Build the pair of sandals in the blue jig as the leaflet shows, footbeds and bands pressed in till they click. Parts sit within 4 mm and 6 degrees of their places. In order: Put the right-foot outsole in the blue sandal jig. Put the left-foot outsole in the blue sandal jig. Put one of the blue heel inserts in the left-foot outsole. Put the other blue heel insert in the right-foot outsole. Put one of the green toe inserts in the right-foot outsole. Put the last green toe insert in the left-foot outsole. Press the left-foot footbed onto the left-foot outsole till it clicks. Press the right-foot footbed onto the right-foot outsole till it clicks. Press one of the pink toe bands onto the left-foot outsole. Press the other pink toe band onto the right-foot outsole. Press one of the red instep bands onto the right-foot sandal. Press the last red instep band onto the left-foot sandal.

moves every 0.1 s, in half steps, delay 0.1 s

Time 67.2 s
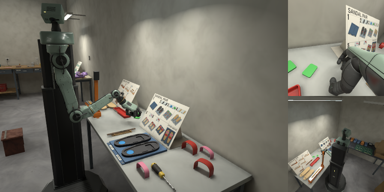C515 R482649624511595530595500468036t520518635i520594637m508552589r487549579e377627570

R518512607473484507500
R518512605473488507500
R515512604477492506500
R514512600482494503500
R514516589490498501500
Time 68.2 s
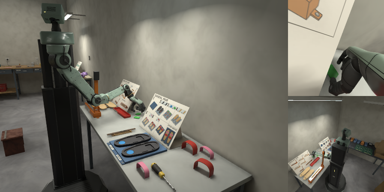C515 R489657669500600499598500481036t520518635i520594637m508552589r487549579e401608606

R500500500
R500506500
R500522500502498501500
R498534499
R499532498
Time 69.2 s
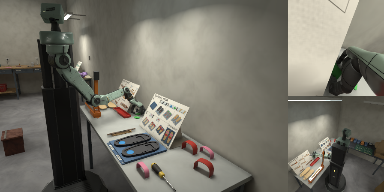C515 R489663669500600501598500482031t521522631i521591632m508552589r487549579e401609605

Rt500500501i500500501
Rt500499500i500499499m500500498r500500498
R499502498t500499500m500500496r500500496
Rt500503498i500497499
Rt500504499i500496500m500500496r500500496
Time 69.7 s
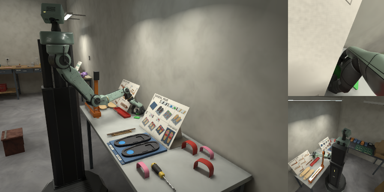C515 R489664668500600501598500482025t522525629i522586630m508552587r487549577e401609605

Rm500500496r500500497
Rm500500496r500500497
Rt501504499i501497499m500500496r500501497
R500490500m500500497r500501497
R500476500i501496499m500501497
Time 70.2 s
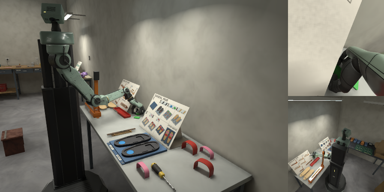C515 R489664668500600501598500482022t522527629i523584630m508552580r487549571e401609605

R500470500r500501498
R499468496t500503499i500497500
R493470475t500504499
R488474449
R485478429506496498500i500496499
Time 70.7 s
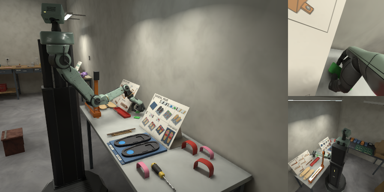C515 R488656666500600501598500482021t522529629i523583630m508553578r487550569e400610604

R484478417510494499500
R484480409514492498500
R486480402520490499500
R487482398525486500500
R487482398527482499500
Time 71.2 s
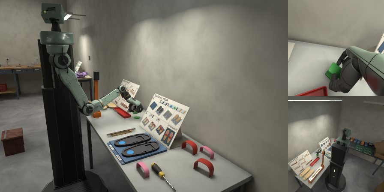C515 R484650644501599513599500488020t522529629i523583630m508553578r487550569e390622584

R490482401527482499500
R493484406525482500500
R497486412523484500500
R502486415523484502500
R504486416521484503500
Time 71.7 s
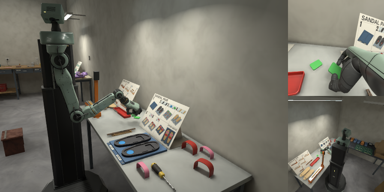C515 R481645618498593536600500505020t522529629i523583630m508553578r487550569e378627566

R508486415519484503500
R514488413519482503500
R519488408516480504500
R526490404509480504500
R532492402501480502500
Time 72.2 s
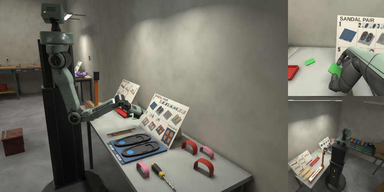C515 R484641592487584553597499525020t522529629i523583630m508553578r487550569e385626557

R534496402491478498500
R534500404482478495500
R535504406477480492500
R535506408474480488500
R535510408472478487500
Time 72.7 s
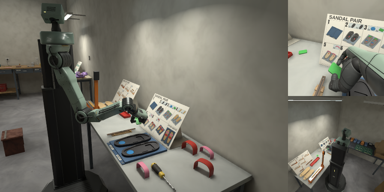C515 R494641564482590539590499544020t522529629i523583630m508553578r487550569e402619547

R533512408473478484500
R533514406473480484500
R531516407475482484500
R531518407476484482500
R531522407476488482500
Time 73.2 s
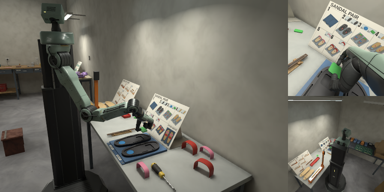C515 R502645540489598515580500559020t522529629i523583630m508553578r487550569e410614540

R529524409482492486500
R529526409487494491500
R525526423492498494500
R518522445
R511512470
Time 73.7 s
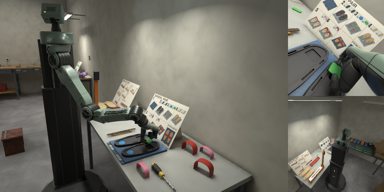C515 R510652514499600501575500566020t522529629i523583630m508553578r487550569e416607530

R504502491
hold
hold
R501504502498504501500
R500506500500508500500
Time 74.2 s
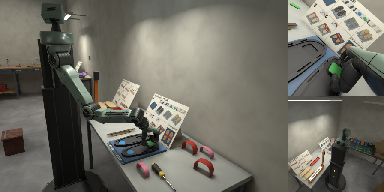C515 R512654510500600500576500565020t522529629i523583630m508553578r487550569e418605528

R498506501499510498500
R498504501499512498500
R498506501500510500500
R498508501500510500500
R500514500
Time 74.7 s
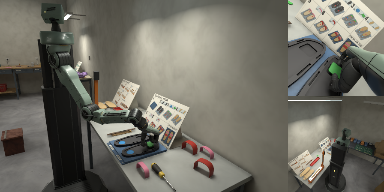C515 R512655510500600500581500558020t522529629i523583630m508553578r487550569e415608530

R500520500500504500500t500502499i500497499
R500514500t500501500i500499500
Rt500499500i500501500
hold
Rt500499500i500501500
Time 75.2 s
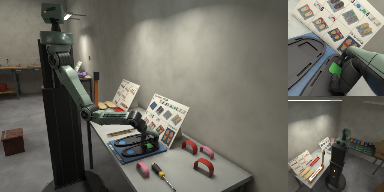C515 R512659511500600500584500555021t522528629i523583630m508553578r487550569e414609531

Rt500498500i500502500
Rt500496500i499504500
Rt500494500i499507500m500499503r500499503
Rt500496500i499507501m500499507r500499506
Rt500499500i499506501m500500507r500499507
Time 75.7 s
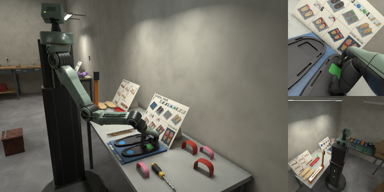C515 R512659511500600500583500555027t522524629i522587630m508553579r487550570e414609531

Rm500500507r500499506
Rm500500505r500499505
hold
Ri500501501
Ri500500501m500500501
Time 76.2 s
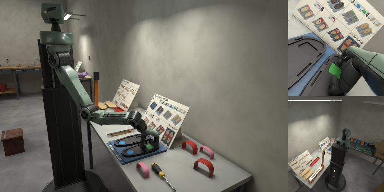C515 R512658511500600500583500555030t522523629i522591630m508552589r487548579e414609531

R500498500t499499501i499502502
R501480502i499502503
R498464507
R491464527i500499500
R485472552502500501500i500498499
R479478576508500506500
